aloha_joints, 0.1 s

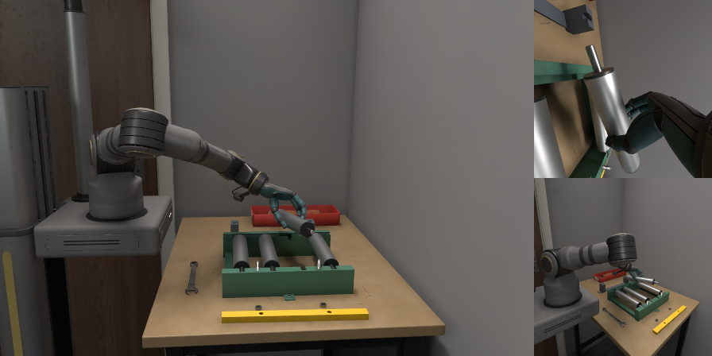R joints 70 73 77 133 31 -70 -120, 507 -48 128, 31 -53 -79, 94 27 19, 31, tips 14 17 105, 20 60 105, 5 61 105. Torso joints 579. Base. Camera 343 -1092 465, 9 97 -21, 100 -9 1
[1.218, 1.266, 1.350, 2.323, 0.547, -1.218, -2.103, 0.38, 0.014, 0.017, 0.105, 0.020, 0.060, 0.105, 0.005, 0.061, 0.105, 0.579, 0.000, 0.000, 0.000]

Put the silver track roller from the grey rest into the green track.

[1.146, 1.301, 1.294, 2.234, 0.539, -1.389, -2.003, 0.20, 0.016, 0.046, 0.095, 0.018, 0.045, 0.101, 0.005, 0.046, 0.100, 0.579, 0.000, 0.000, 0.000]
